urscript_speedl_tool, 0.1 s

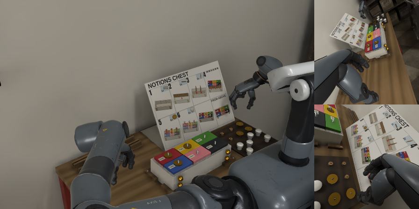R 383 818 1402, -1 100 0, -99 -1 11, 43, tips 17 17 124, 26 77 124, 6 77 125, -13 41 67. L -112 727 845, 0 100 1, -43 0 -90, 66, tips 17 -6 124, 27 -88 125, 6 -88 125, -13 -40 67. Base. Camera 936, 0 50 87, 100 0 0

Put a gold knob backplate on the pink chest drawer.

speedl(in_tool([-0.004, -0.005, 0.146, 0.00, 0.00, 0.00]), a=5) # right
rq_move(140) # right
set_thumb([0.000, 0.000, 0.000]) # right
set_index([0.000, 0.000, 0.000]) # right
set_middle([0.000, 0.000, 0.000]) # right
set_ring([0.000, 0.000, 0.000]) # right
speedl(in_tool([0.000, 0.000, 0.000, 0.00, 0.00, 0.00]), a=5) # left
rq_move(80) # left
set_thumb([0.000, 0.000, 0.000]) # left
set_index([0.000, 0.000, 0.000]) # left
set_middle([0.000, 0.000, 0.000]) # left
set_ring([0.000, 0.000, 0.000]) # left
set_base([0.000, 0.000, 0.00])
